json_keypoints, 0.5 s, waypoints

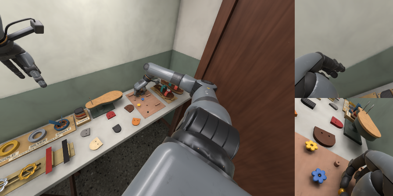R 517 -469 5, 4 6 -100, 50 86 7, 0, tips 17 33 107, 25 55 109, 6 44 69, -13 40 61. L 603 -52 340, 0 0 -100, -100 0 0, 96, tips 17 13 122, 29 -106 123, 6 -107 125, -18 -107 121. Camera 103 -63 538, 46 -55 -69, -77 -64 0
{"right": {"points": [512.8, -475.7, 125.2, 512.3, -477.4, 4.8, 522.3, -460.1, 6.1], "thumb": [17.4, 33.1, 107.0], "index": [24.7, 54.9, 108.6], "middle": [5.6, 43.8, 69.5], "ring": [-13.2, 40.4, 61.3]}, "left": {"points": [603.1, -52.3, 459.6, 545.1, -52.3, 339.6, 661.1, -52.3, 339.6], "thumb": [16.8, 12.6, 122.0], "index": [29.1, -106.0, 123.5], "middle": [5.6, -106.9, 124.6], "ring": [-18.0, -107.0, 121.0]}}

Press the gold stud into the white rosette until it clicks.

{"right": {"points": [503.9, -482.1, 155.7, 503.5, -483.8, 35.3, 513.5, -466.4, 36.7], "thumb": [18.3, 36.2, 105.6], "index": [24.7, 51.3, 106.8], "middle": [5.6, 43.8, 66.5], "ring": [-13.2, 41.4, 58.9]}, "left": {"points": [603.1, -52.4, 459.6, 545.1, -52.5, 339.6, 661.1, -52.4, 339.6]}}
